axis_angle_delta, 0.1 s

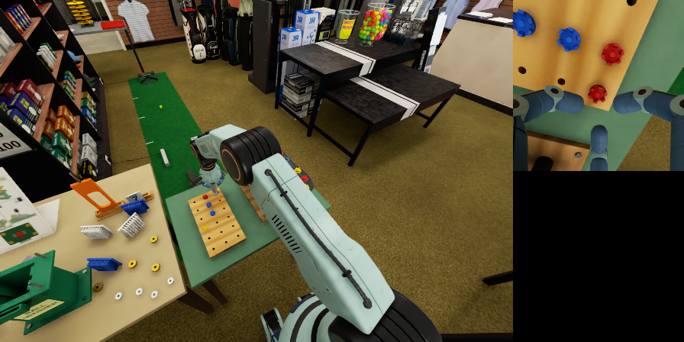R 598 191 55, -1 0 -100, 100 -3 -1, 33, tips 0 -25 133, 21 12 132, -21 13 133. Base. Camera 46 184 773, 62 -22 -76, -34 -94 0

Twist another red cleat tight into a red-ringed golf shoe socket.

position: 0.0 0.0 -0.7; rotation: 0.00 0.00 1.00 6.5; thumb: 0.0 0.0 0.0; index: 0.0 0.0 0.1; middle: 0.0 0.1 0.0
